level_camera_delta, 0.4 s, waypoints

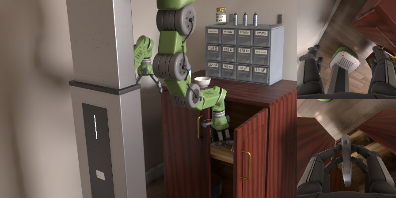R 311 759 1731, 8 99 11, -31 -8 95, 15, tips 18 -16 145, 18 15 146, -18 16 145, -18 -15 146. L -36 552 2006, 0 100 0, 100 0 -10, 126, tips 18 74 147, 18 -74 147, -18 -74 147, -18 74 147. Camera 1349, -2 29 96, 100 5 0

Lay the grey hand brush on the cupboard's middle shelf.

R550546512501475498485t500528485i500460475m500461476r500541473 L500500500
